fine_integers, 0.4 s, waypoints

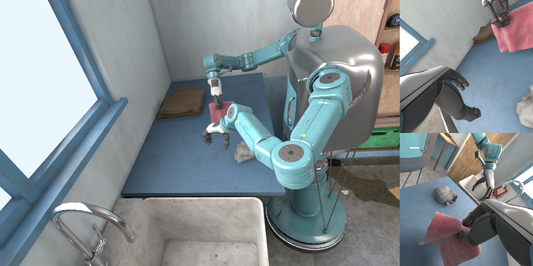R 449 -74 1008, -1 4 -100, -4 100 4, 5, tips 16 31 124, 22 50 125, 6 52 126. L 446 184 987, 8 -4 -100, -90 43 -9, 60, tips 15 -10 124, 21 -84 126, 4 -84 125. Base. Camera 316 922 1634, 20 -77 -61, -98 -12 -17
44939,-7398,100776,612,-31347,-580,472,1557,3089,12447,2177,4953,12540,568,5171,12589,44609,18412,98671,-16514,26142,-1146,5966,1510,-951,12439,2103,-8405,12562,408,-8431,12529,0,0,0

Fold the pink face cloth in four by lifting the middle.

44946,-7393,100766,624,-31343,-581,0,2032,7193,10442,1708,2234,10934,482,3687,11740,44612,18407,98668,-16513,26143,-1146,5995,1513,-934,12438,2099,-8427,12562,412,-8452,12532,0,6,2
